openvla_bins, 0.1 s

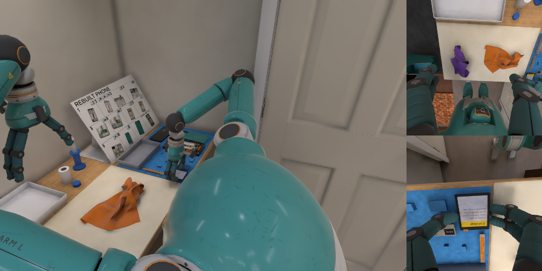R -105 157 1021, -2 86 50, -34 47 -82, 51, tips 0 -35 131, 12 33 133, -12 34 132. L -378 48 597, -2 86 51, 34 -47 81, 126, tips 0 75 145, 12 -74 147, -12 -74 147. Base. Camera 664, 2 -86 -50

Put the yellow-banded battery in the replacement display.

129 128 129 128 128 128 86 128 128 128 128 128 128 128 128 128 128 128 128 128 128 128 255 128 128 128 128 128 128 128 128 128 128 128 128
